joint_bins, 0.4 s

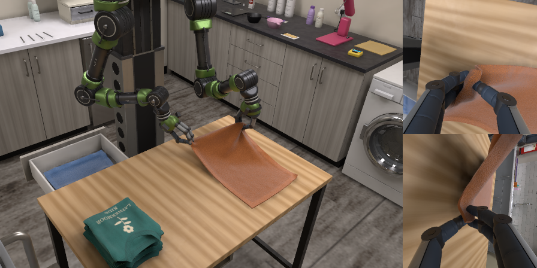R joints -28 -31 136 0 -88 3, 375 -66 913, 76 37 -54, 49 21 84, 0, tips 0 -6 143, 12 3 146, -12 2 145. L joints -11 9 117 -12 -106 -163, 468 158 951, -30 0 -95, 93 21 -29, 0, tips 0 7 146, 12 -8 148, -12 -8 148. Torso joints 637. Base. Camera 1386 -947 1851, -61 57 -56, 66 75 5

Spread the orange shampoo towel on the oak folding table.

127 114 130 133 137 111 0 128 128 128 128 128 128 128 128 128 127 121 134 129 119 128 0 128 128 128 128 128 128 128 128 128 128 128 128 128
